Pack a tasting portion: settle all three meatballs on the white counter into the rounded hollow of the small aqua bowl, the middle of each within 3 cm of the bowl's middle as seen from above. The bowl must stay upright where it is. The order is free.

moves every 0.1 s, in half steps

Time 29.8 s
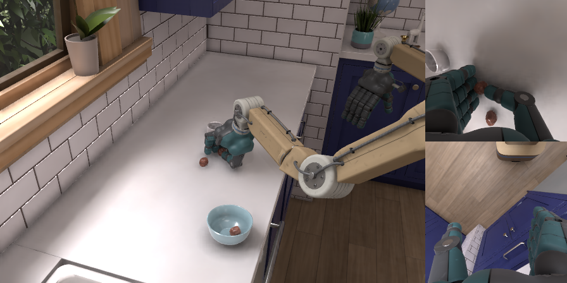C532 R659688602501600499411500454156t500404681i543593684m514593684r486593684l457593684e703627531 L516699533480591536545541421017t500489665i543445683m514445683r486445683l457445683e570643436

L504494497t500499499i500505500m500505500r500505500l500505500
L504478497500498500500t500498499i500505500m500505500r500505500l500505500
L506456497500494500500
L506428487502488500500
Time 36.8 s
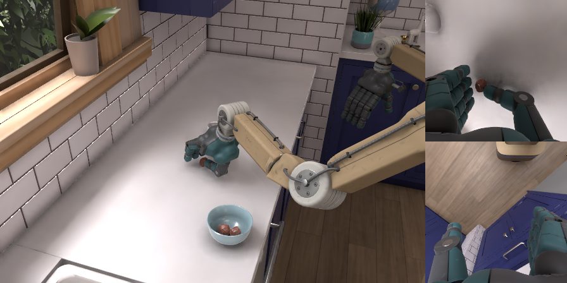C532 R659688602501600499411500454156t500404681i543593684m514593684r486593684l457593684e703627531 L502696518476591533555541427029t500487664i543432684m514432684r486432684l457432684e563640425

L504514497
L504504497
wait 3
Li500505501m500505501r500505501l500505501
hold
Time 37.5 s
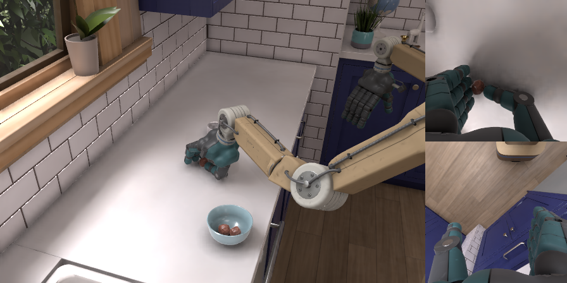C532 R659688601501600499411500454156t500404681i543593684m514593684r486593684l457593684e703627531 L502699517476591533554541427029t500487664i543432684m514432684r486432684l457432684e564641425

Li500505501m500505501r500505501l500505501
Li500505500m500505500r500505500l500505500
Li500505500m500505500r500505500l500505500
Li500505500m500505500r500505500l500505500
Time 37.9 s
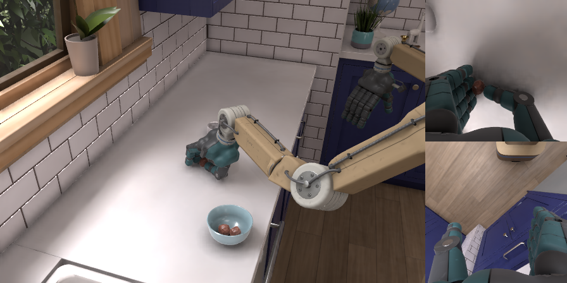C532 R659688602501600499411500454156t500404681i543593684m514593684r486593684l457593684e703627531 L502699517476591533554541427022t500487664i543439685m514439685r486439685l457439685e564641425

Li500505500m500505500r500505500l500505500
Li500505500m500505500r500505500l500505500
Lt500501500i500505500m500505500r500505500l500505500
Lt500501499i500505500m500505500r500505500l500505500
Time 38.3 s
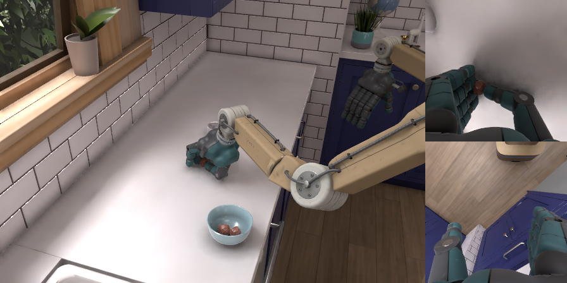C532 R659688602501600499411500454156t500404681i543593684m514593684r486593684l457593684e703627531 L502699517476591533554541427018t500487665i543443685m514443685r486443685l457443685e564641425

Li500505500m500505500r500505500l500505500
Li500505500m500505500r500505500l500505500
Li500505500m500505500r500505500l500505500
Lt500498499i500505500m500505500r500505500l500505500
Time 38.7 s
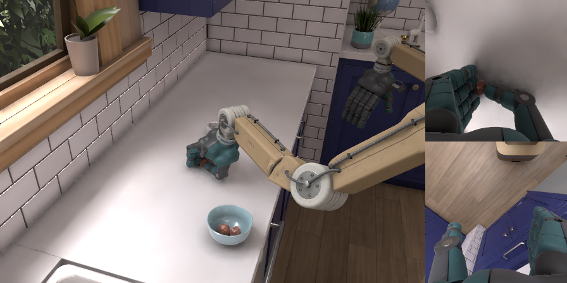C532 R659688601501600499411500454156t500404681i543593684m514593684r486593684l457593684e703627531 L502699517476591533554541427016t500489664i543447685m514447685r486447685l457447685e564641425

L504486497500498500500t500497499i500505500m500505500r500505500l500505500
L505468495500496500500
L509446481502490502500
L518430455502484502500i500505500m500505500r500505500l500505500
